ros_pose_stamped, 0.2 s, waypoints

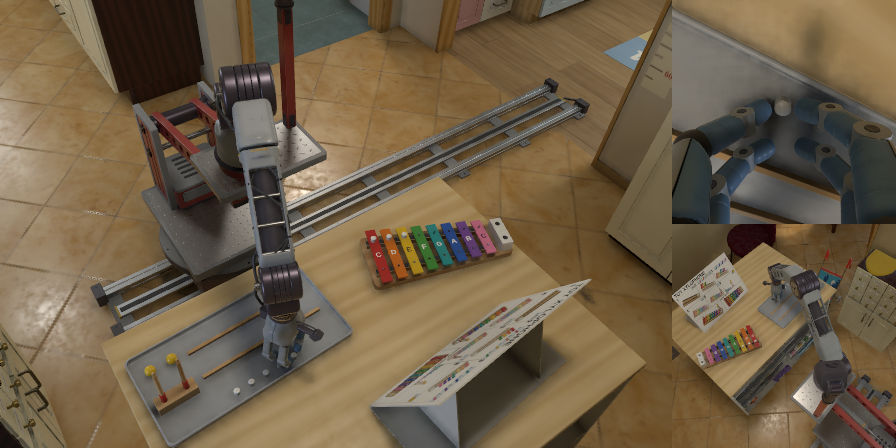R 905 -228 23, 1 0 -100, 49 -87 0, 17, tips 18 -17 147, 18 16 146, -18 16 146, -18 -16 146. Base. Camera 1509 -539 1204, -54 39 -75, 56 83 2
pose: {position: {x: 0.9054, y: -0.2278, z: 0.0230}, orientation: {x: 0.967, y: 0.255, z: 0.003, w: 0.000}}
gripper: {position: 0.0174}
thumb: {thumb_x: 0.0182, thumb_y: -0.0172, thumb_z: 0.1466}
index: {index_x: 0.0184, index_y: 0.0162, index_z: 0.1463}
middle: {middle_x: -0.0184, middle_y: 0.0162, middle_z: 0.1462}
ring: {ring_x: -0.0184, ring_y: -0.0160, ring_z: 0.1464}
base: {forward: 0.0000, left: 0.0000, turn_left: 0.000}

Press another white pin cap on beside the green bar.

pose: {position: {x: 0.9057, y: -0.2278, z: 0.0194}, orientation: {x: 0.967, y: 0.255, z: 0.003, w: 0.001}}
gripper: {position: 0.0200}
thumb: {thumb_x: 0.0182, thumb_y: -0.0180, thumb_z: 0.1469}
index: {index_x: 0.0184, index_y: 0.0176, index_z: 0.1468}
middle: {middle_x: -0.0184, middle_y: 0.0176, middle_z: 0.1467}
ring: {ring_x: -0.0184, ring_y: -0.0178, ring_z: 0.1469}
